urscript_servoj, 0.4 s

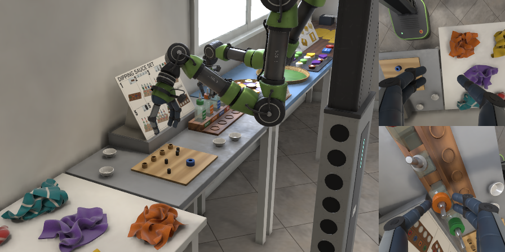R joints 12 20 71 -6 -57 -168, 621 -342 146, -9 4 -99, -93 37 10, 39, tips 0 -29 145, 12 27 146, -12 28 146. L joints 20 -4 129 -35 -100 -134, 388 399 313, 0 0 -100, 17 99 0, 59, tips 0 38 145, 12 -38 146, -12 -38 146. Torso joints 807. Base. Camera -435 1652 968, 46 -79 -40, -87 -50 -1
servoj([0.2074, 0.3427, 1.2448, -0.1104, -0.9976, -2.9389]) # right
rq_move(176) # right
set_thumb([0.000, -0.029, 0.145]) # right
set_index([0.012, 0.027, 0.146]) # right
set_middle([-0.012, 0.028, 0.146]) # right
servoj([0.3510, -0.0737, 2.2502, -0.6042, -1.7442, -2.3322]) # left
rq_move(136) # left
set_thumb([0.000, 0.038, 0.145]) # left
set_index([0.012, -0.038, 0.146]) # left
set_middle([-0.012, -0.038, 0.146]) # left
set_torso([0.807])
set_base([0.000, 0.000, 0.0000])

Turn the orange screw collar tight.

servoj([0.2087, 0.3408, 1.2475, -0.1030, -0.9984, -2.9502]) # right
rq_move(194) # right
set_thumb([0.000, -0.024, 0.145]) # right
set_index([0.012, 0.024, 0.147]) # right
set_middle([-0.012, 0.023, 0.147]) # right
servoj([0.3511, -0.0744, 2.2508, -0.6043, -1.7434, -2.3318]) # left
rq_move(135) # left
set_index([0.012, -0.038, 0.147]) # left
set_middle([-0.012, -0.038, 0.147]) # left
